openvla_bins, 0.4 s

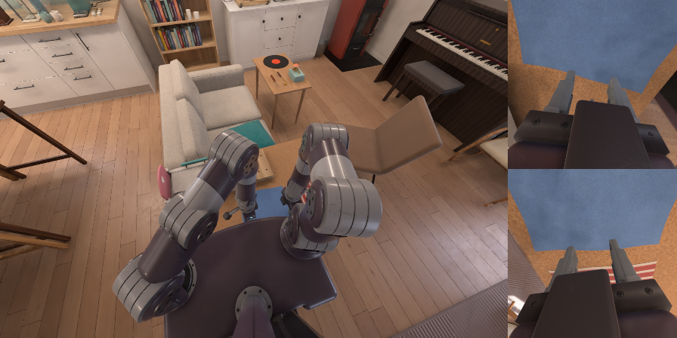R 163 175 837, 0 53 85, -35 -79 50, 53. L -32 216 813, -1 54 84, 36 79 -50, 53. Base. Camera 861, 0 -52 -85

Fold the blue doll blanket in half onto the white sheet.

128 139 147 127 129 128 143 128 139 146 128 128 128 145 128 128 128
